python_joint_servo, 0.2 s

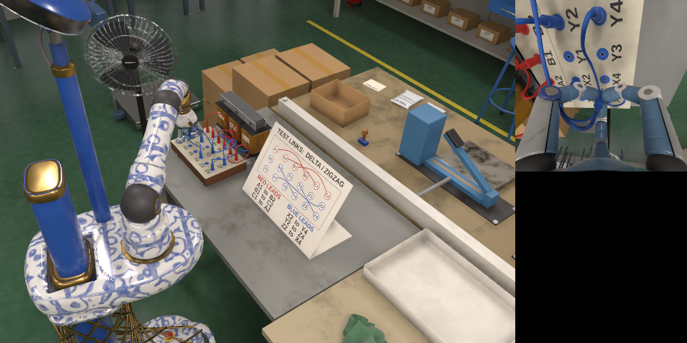R joints -63 63 12 57 -18 55 -83, 306 593 92, 10 8 -99, -94 33 -7, 8, tips 0 -12 132, 9 5 131, -11 7 132. Torso joints 586. Base. Camera 48 -1084 1359, 24 72 -65, 95 -30 1
arm.servo_j([-1.100, 1.098, 0.218, 1.000, -0.314, 0.963, -1.452])
arm.gripper.move(0.008)
arm.move_thumb(0.000, -0.012, 0.132)
arm.move_index(0.009, 0.005, 0.131)
arm.move_middle(-0.011, 0.007, 0.132)
torso.move(0.586)
base.move(0.000, 0.000, 0.000)

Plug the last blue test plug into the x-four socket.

arm.servo_j([-1.099, 1.096, 0.218, 1.009, -0.315, 0.954, -1.451])
arm.gripper.move(0.000)
arm.move_thumb(0.000, -0.010, 0.130)
arm.move_index(0.007, 0.004, 0.130)
arm.move_middle(-0.007, 0.004, 0.129)
